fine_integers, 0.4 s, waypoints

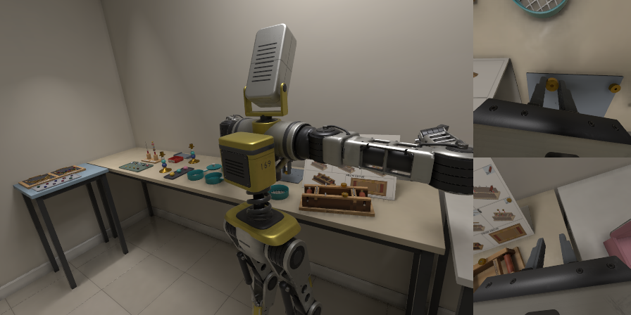R 439 -396 218, 70 12 -70, 18 -98 0, 29. L 424 234 68, 1 0 -100, -5 100 0, 24. Base. Camera -583 -589 592, 59 74 -31, 75 -65 -11
43915,-39615,21845,-28286,-2539,-11804,2874,42364,23445,6792,-787,31332,51,2355,0,0,0

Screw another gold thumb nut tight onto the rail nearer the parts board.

43919,-39616,21844,-28281,-2542,-11806,2874,39840,10502,9189,-8440,30229,2,124,-16,3,-1
